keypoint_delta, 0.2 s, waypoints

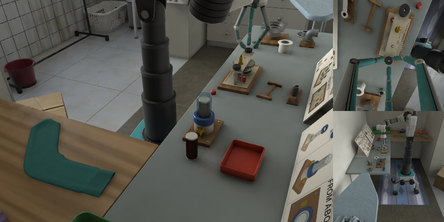R 282 452 1078, 0 100 0, -75 0 66, 30, tips 0 -21 198, 19 9 199, -18 12 199. Base. Camera 1377, -3 56 83, 100 5 0

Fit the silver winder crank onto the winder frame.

R511485484509500504492500495t500498501i502501500m497501500 B500500500
